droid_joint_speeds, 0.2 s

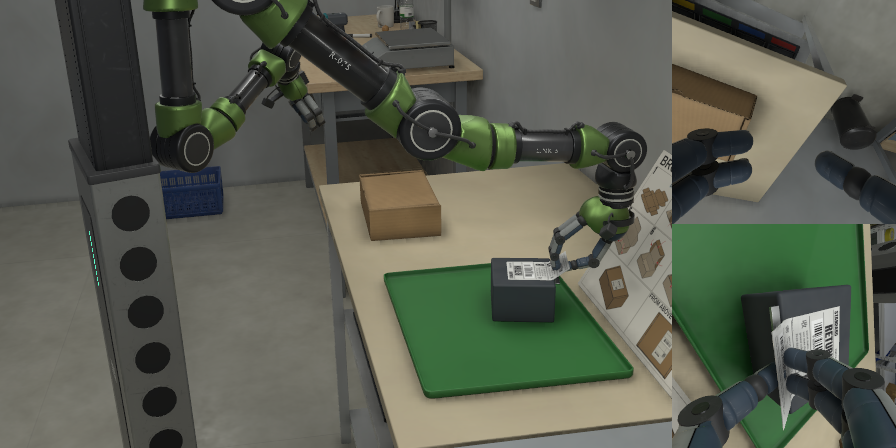R joints 15 41 43 0 -83 -164, 599 -339 915, -54 32 -78, -67 40 63, 0, tips 0 -7 145, 12 8 147, -12 8 146. L joints 27 -11 131 -26 -82 -114, 421 418 1023, 40 0 -92, 0 100 0, 43, tips 0 30 129, 12 -30 130, -12 -30 130. Torso joints 724. Base. Camera -301 -1491 1589, 35 86 -38, 92 -39 -5

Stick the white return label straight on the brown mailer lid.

[0.00, 0.01, -0.02, 0.00, 0.01, 0.00, 1.00, 0.000, 0.011, -0.006, 0.000, -0.008, -0.003, 0.000, -0.008, -0.003, 0.00, 0.00, 0.00, 0.00, 0.00, 0.00, 0.66, 0.000, 0.000, 0.000, 0.000, 0.000, 0.000, 0.000, 0.000, 0.000, 0.000, 0.000, 0.000, 0.00]
